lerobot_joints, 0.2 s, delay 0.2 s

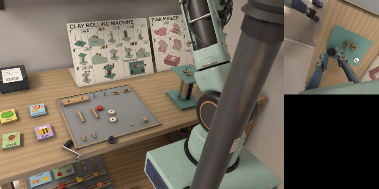R joints -6 40 -59 103 39 61 167, 412 -289 176, 0 1 -100, 82 57 0, 25. Torso joints 416. Base. Camera -280 430 698, 70 -43 -57, -47 -88 9
{"j1.pos": -6.0, "j2.pos": 39.6, "j3.pos": -59.1, "j4.pos": 103.4, "j5.pos": 39.1, "j6.pos": 60.5, "j7.pos": 167.1, "grip.pos": 18, "t1.pos": 416.4, "forward.pos": 0.0, "left.pos": 0.0, "turn_left.pos": 0.0}

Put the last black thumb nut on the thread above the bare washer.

{"j1.pos": -6.1, "j2.pos": 39.7, "j3.pos": -59.2, "j4.pos": 103.3, "j5.pos": 39.2, "j6.pos": 60.6, "j7.pos": 167.6, "grip.pos": 29, "t1.pos": 416.4, "forward.pos": -0.2, "left.pos": -0.1, "turn_left.pos": 0.0}
